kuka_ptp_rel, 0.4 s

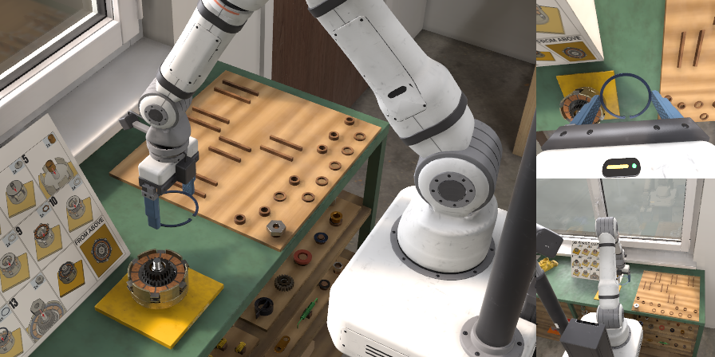R joints -12 35 117 0 28 12, 517 101 118, 0 0 -100, 0 -100 0, 92. Torso joints 532. Base. Camera -191 1011 1192, 37 -65 -66, -86 -51 2

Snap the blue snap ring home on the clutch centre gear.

PTP_REL {A1 -11.12, A2 -0.53, A3 1.22, A4 -0.75, A5 -0.75, A6 11.79}
GRIP(86.0)
